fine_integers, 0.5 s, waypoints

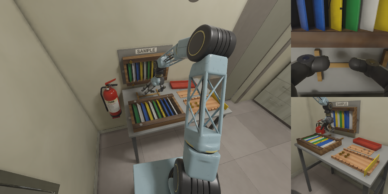R 756 -20 121, 1 3 -100, -7 100 3, 31, tips 0 -28 158, 30 125 157, 0 26 160, -30 124 157. Base. Camera 21 191 796, 71 -10 -70, -15 -99 0
75612,-1952,12099,-1122,31296,533,3095,0,-2832,15769,3034,12461,15670,0,2592,16029,-3034,12440,15694,0,0,0

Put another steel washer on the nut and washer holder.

71780,17658,10329,-1557,31347,132,3077,0,-2821,15788,3034,12469,15662,0,2604,16021,-3034,12424,15707,-1,0,-1
